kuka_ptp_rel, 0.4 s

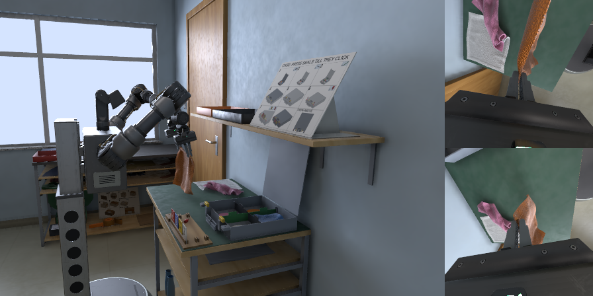R joints 135 11 -107 111 -67 24 105, 478 -58 1044, 25 4 -97, -97 5 -24, 5. L joints 139 25 -114 118 -62 24 -86, 484 152 1051, 24 -9 -97, -97 -1 -24, 5. Torso joints 616. Base. Camera -53 -1699 1381, 40 90 -17, 91 -40 1

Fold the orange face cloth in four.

R: PTP_REL {A1 0.71, A2 0.26, A3 0.11, A4 -0.72, A5 -0.33, A6 0.64, A7 -1.94}
R: GRIP(6.3)
L: PTP_REL {A1 0.34, A2 0.26, A3 0.06, A4 0.04, A5 -0.13, A6 -0.18, A7 -1.26}
L: GRIP(6.1)
